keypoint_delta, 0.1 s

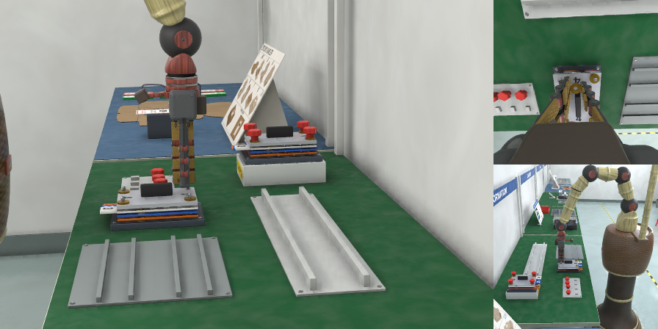R -136 390 1620, -1 100 1, 12 1 -99, 21. Base. Camera 1277, -1 22 97, 100 2 0

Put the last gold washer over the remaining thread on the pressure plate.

R502510499501500494500499503 B500500500
